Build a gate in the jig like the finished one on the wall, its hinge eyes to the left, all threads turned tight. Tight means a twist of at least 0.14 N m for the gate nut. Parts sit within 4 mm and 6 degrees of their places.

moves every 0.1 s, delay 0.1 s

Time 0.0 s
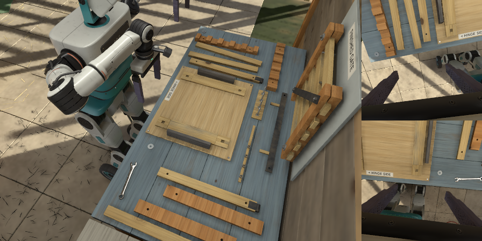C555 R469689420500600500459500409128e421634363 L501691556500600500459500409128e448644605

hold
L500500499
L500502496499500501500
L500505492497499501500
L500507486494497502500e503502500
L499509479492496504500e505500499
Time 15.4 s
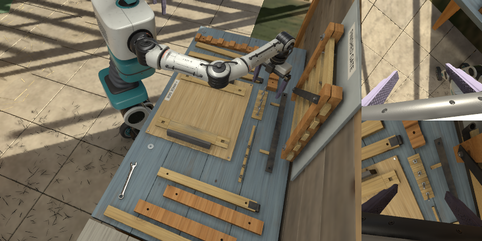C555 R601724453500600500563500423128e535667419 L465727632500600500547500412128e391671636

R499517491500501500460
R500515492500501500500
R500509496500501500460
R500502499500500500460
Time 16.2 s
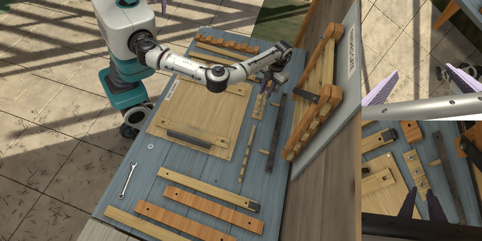C555 R601731450500600500562500422028e534670416 L465727632500600500547500412128e391671636

hold
R499513500
R499526500
R500530499
R500527500
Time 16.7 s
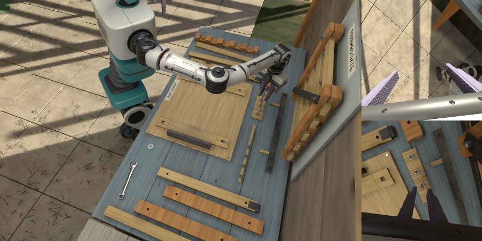C555 R600737450500600500562500422028e533672416 L465728632500600500547500412128e391671636

R500522500
R500516500
R500509500
hold
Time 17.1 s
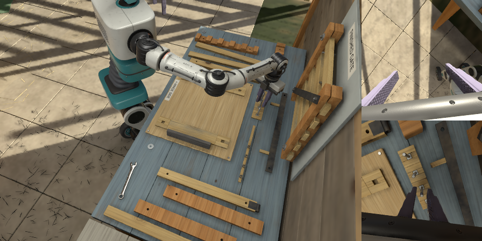C555 R600747450500600500562500422028e533676416 L465727632500600500547500412128e391671636

hold
hold
R500499500500500500472
hold
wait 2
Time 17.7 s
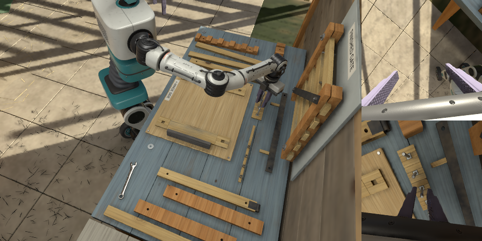C555 R600748450500600500562500422028e533676416 L465727632500600500547500412128e391671636

hold
hold
hold
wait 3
R500490501
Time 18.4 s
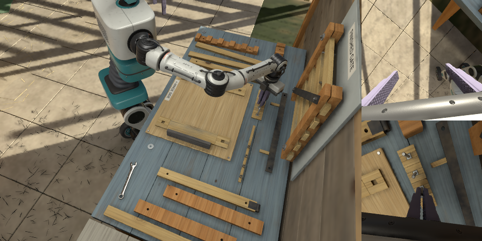C555 R600748450500600500562500422007e533676416 L465727632500600500547500412128e391671636

R497480502
R484476509499500499500
R471479517e492491485
R463486523498500500500e491493486
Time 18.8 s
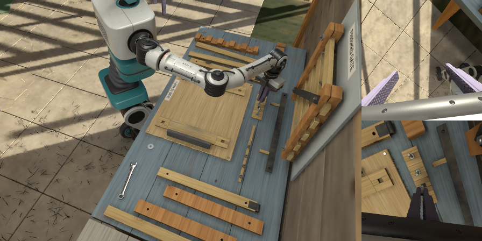C555 R597741452501600499562499422007e532674414 L466728632500600500547500412128e391671636

R458493525498500500500e493496489
R456498526498500500500
R455500526498500501500
R455501527498500501500
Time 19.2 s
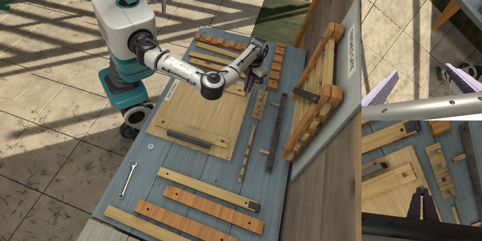C555 R580736462503600496562495422007e528672408 L465728632500600500547500412128e391671636

R456501527498500500500
R456501526498500500500
R456500527498500500500
R456500527498500500500e510499515
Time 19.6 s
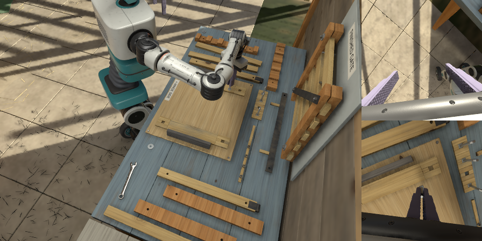C555 R560737474504600493562492422007e529673409 L465727632500600500547500412128e391671636

R456500527498500500500e512499519
R456500527498500500500e514501524
R456501526497500500500e516501531
R456500526
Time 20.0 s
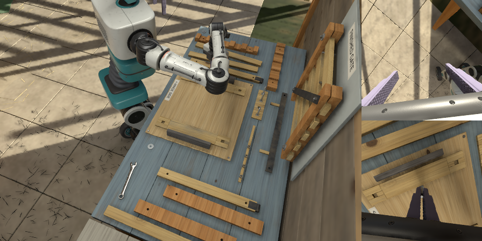C555 R541736486505599489562488423007e535673418 L465728632500600500547500412128e391671636

R456500526498500500500
R457502526498501500500
R458505526498501500500e511498549
R463510522498500500500e508493544
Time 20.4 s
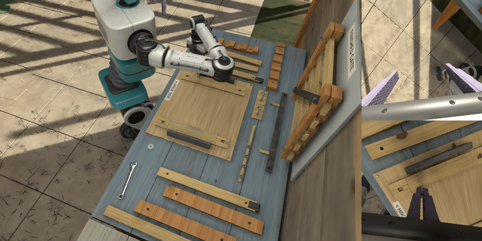C555 R521737497506599485562485423007e541674436 L465727632500600500547500412128e391671636

R472514517
R485510509
R495503503
hold
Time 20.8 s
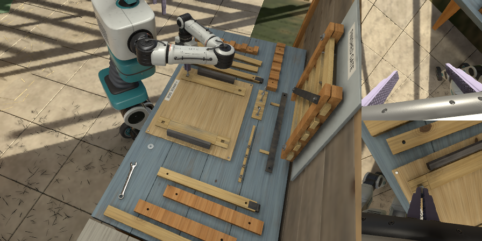C555 R509741505507598483562483423007e543673452 L465728632500600500547500412128e391671636

hold
R500503500
R500505499
R500505499
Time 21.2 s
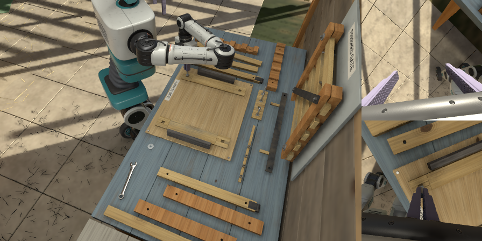C555 R509742505506598484562483423007e543674452 L465727632500600500547500412128e391671636

R500503500
R500502502
R499502504
R498502505
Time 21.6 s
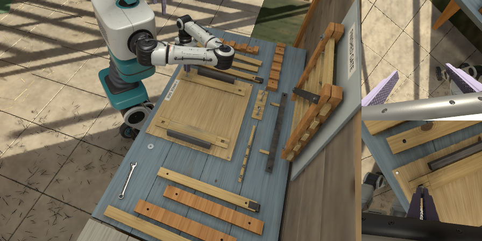C555 R509743505506598483562483423007e543675452 L465727632500600500547500412128e391671636

R499502504501500500500
R499502501505500502500
R500503499509500504500
R501504497512500505500
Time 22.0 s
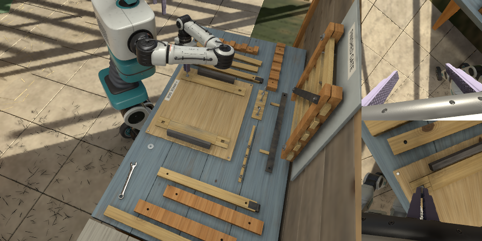C555 R508744505506599485562484423007e543675451 L465728632500600500547500412128e391671636

R502504496511500505500
R501502498507500503500
hold
R500501500
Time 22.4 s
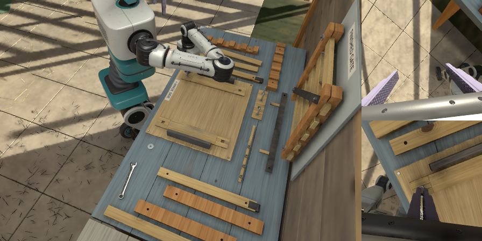C555 R509745504500600500562500422007e541677436 L465727632500600500547500412128e391671636

hold
R500501500500500500520
hold
hold
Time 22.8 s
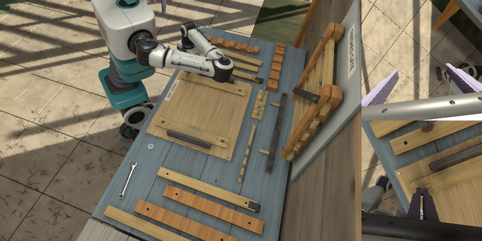C555 R509745504500600500562500422007e541677436 L465727632500600500547500412128e391671636

hold
hold
hold
R500490500
R501479499
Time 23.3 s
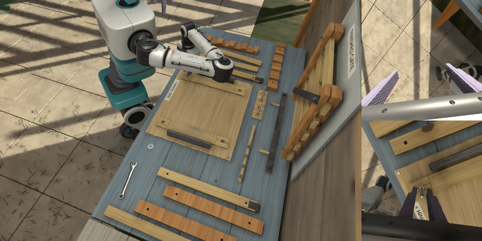C555 R509745504500600500562500422027e541677436 L465727632500600500547500412128e391671636

R508471496
R518470492
R531479487
R542490482
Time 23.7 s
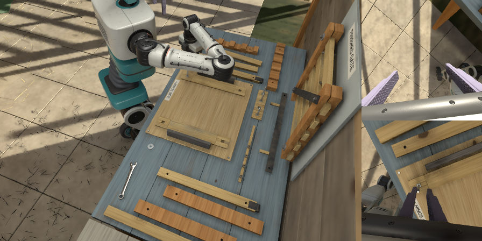C555 R512735503500600500562500422027e540671432 L465728632500600500547500412128e391671636

R547497479e487497467
R547499478e488496473
R547500479
R547500479
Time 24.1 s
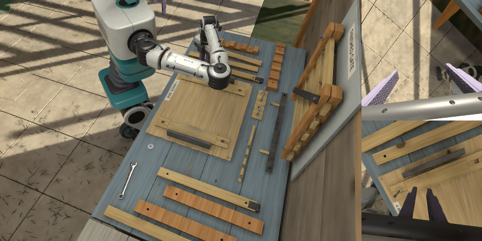C555 R533731494499600500562500422027e535670419 L465727632500600500547500412128e391671636

R547500479
R547500479
R547500479
R547500480
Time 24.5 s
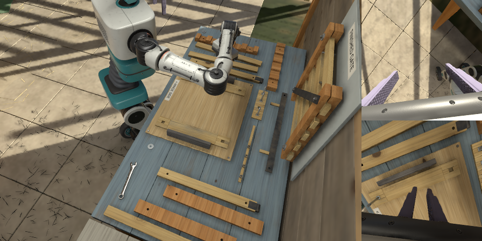C555 R554731484499600500562501422027e531670413 L465728632500600500547500412128e391671636

R547500480
R547500480
R547500480e505497507
R547500480e507496511
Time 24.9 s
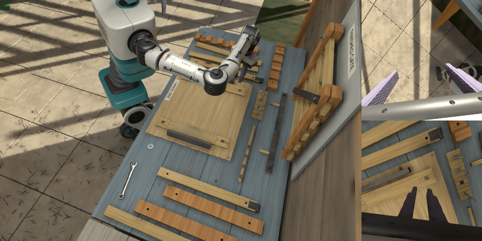C555 R574731475499600500562501422027e532671414 L465727632500600500547500412128e391671636

R547499480
R547500481
R543500482
R536499486
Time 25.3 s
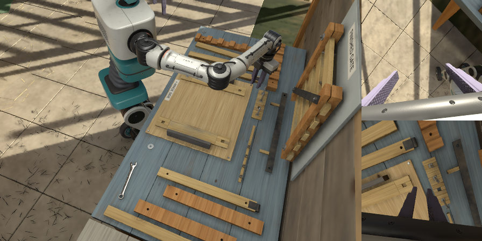C555 R593731466499600500562501422027e536670421 L465727632500600500547500412128e391671636

R522499493
hold
R501499501
hold
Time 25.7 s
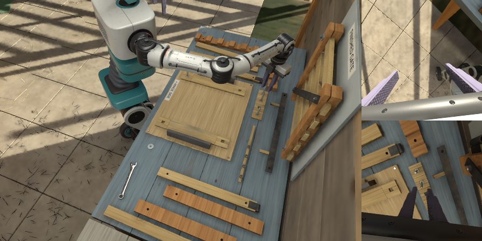C555 R605731461499600500562501422027e539669427 L465728632500600500547500412128e391671636

hold
hold
R500513501
R500527501
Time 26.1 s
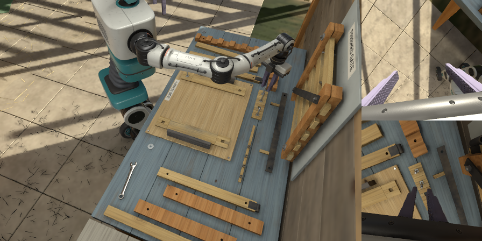C555 R605731461500600500562500422027e539669427 L465727632500600500547500412128e391671636

R500531501
R500528501
R500522500
R500516499
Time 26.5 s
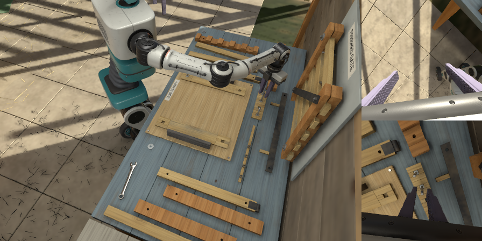C555 R605745462500600500562500422027e538674427 L465727632500600500547500412128e391671636

R500509500
R500503500
hold
hold
R500500500500499500474
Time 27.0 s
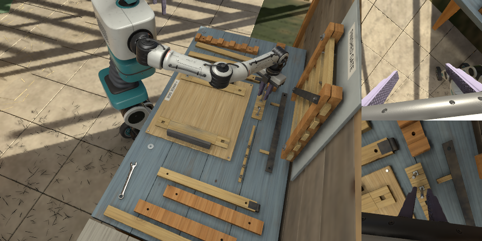C555 R605748462500600500562500422027e538676427 L465727632500600500547500412128e391671636

hold
R500500500500500500500
hold
hold
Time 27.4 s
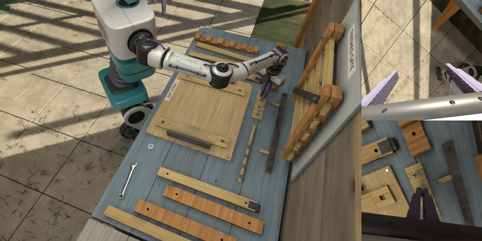C555 R605748462500600500563500422007e538676427 L465727632500600500547500412128e391671636

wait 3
R499490500e500491498
R496480503e499489496
R482478512501501500500e496493488
R468483520501502501500e493494482
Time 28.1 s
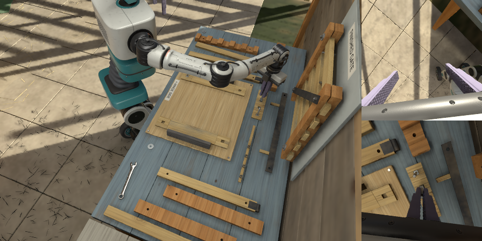C555 R604744462500600500563500422007e538674426 L466727632500600500547500412128e391670636

R460488524502503502500
R457490526502504502500
R456491528503505502500
R456492528503505502500
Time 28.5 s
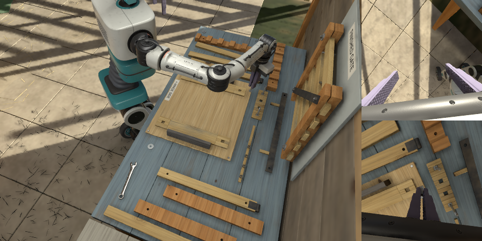C555 R588737472500600502559502419007e535672418 L465727632500600500547500412128e391671636

R456492528503504502500
R455492528503504502500
R455492528503504502500e499497498
R456492528503504502500e501494501
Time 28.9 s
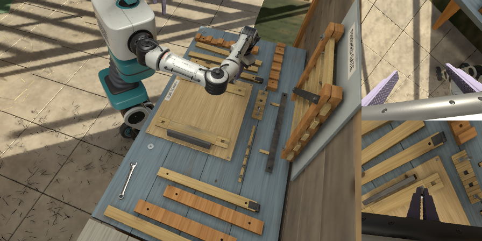C555 R569734484499600506553506416007e533672415 L465727632500600500547500412128e391671636

R456491528503504502500e503497506
R456491528502504501500e505499508
R456492528502504501500
R457491528503504502500
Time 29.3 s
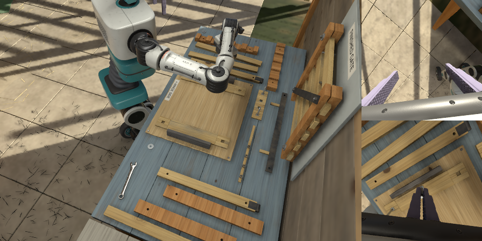C555 R549730497498600510548509413007e534670417 L465728632500600500547500412128e391671636

R457491527503504502500
R457492527503504501500
R457492528503504501500
R458491527503504501500e510494529
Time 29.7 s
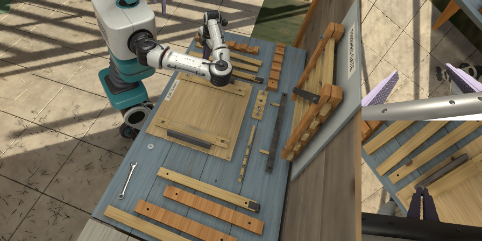C555 R530726509498599514542513410007e538670425 L465727632500600500547500412128e391671636

R461492524502503501500e509492530
R467494520501502501500e507494531
R481497512e504497518
hold
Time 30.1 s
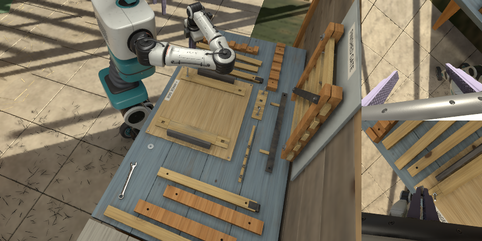C555 R513723519498599516538516409007e542667439 L465728632500600500547500412128e391671636

hold
hold
hold
B500500496
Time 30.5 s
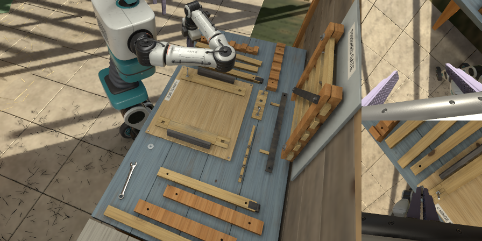C555 R511722520498599517537517409007e542667440 L465727632500600500547500412128e391671636

B500500489
R500500500 B501500481
B501500473
L501500500 B501500465
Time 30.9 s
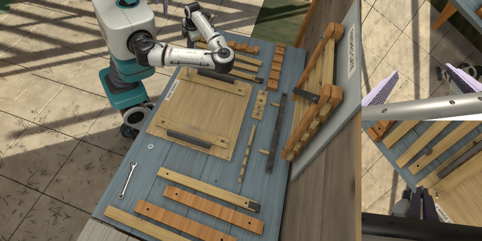C555 R512722518498599517535516408007e540667437 L470727631500600500544500410128e395671637

B502500458
R500500499 B503500452
L501500499 B503500446
B503500440
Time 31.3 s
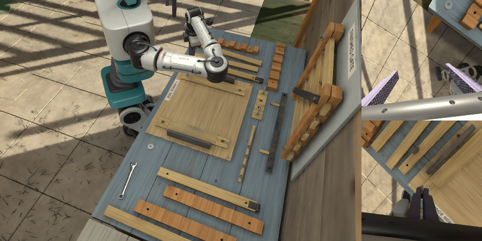C555 R514722507500599517523516404007e532666423 L487727625500600500532500405128e414671641

B503500435
B503499430
B503499427
R500499499 B503500424
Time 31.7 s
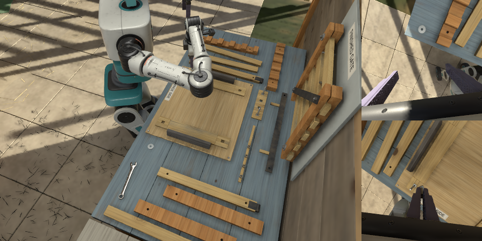C555 R515722492503599517506517402007e515667404 L508727613500600500516500401128e443671641

L500500500 B504500422
B504500420
B504500419
B504500419
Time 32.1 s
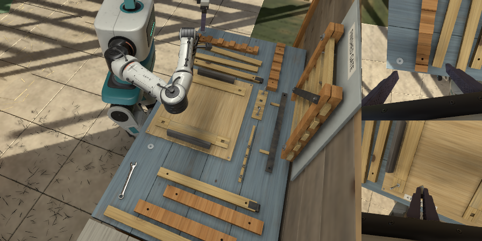C555 R511722470508599515479517404007e491666386 L537728587500600500488500401128e478671633

L500500500 B504499421
B504499423
B503500425
B503500427
